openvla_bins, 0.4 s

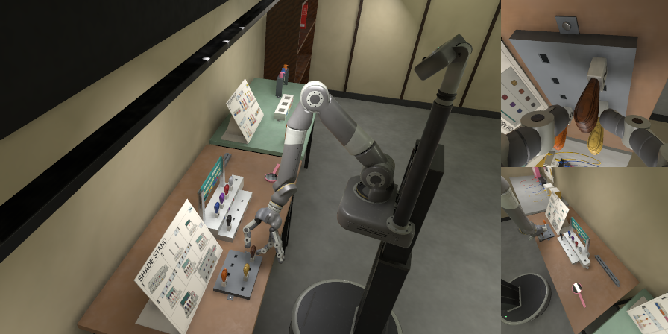R 15 333 1525, -46 89 4, 87 46 -20, 29, tips 0 -27 175, 30 124 157, 0 25 178, -30 124 157. Base. Camera 2100, 3 -81 -58

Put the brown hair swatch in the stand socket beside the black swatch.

128 128 128 128 128 128 32 128 131 128 128 128 128 128 123 128 128 128 128 128 128 128
